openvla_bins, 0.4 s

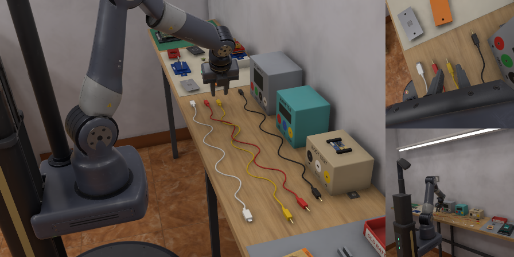R 87 -121 1405, 3 56 83, 99 -13 5, 30. Base. Camera 674, -8 -86 -51

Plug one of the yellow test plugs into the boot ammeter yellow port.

127 129 129 127 127 128 69 128 128 128
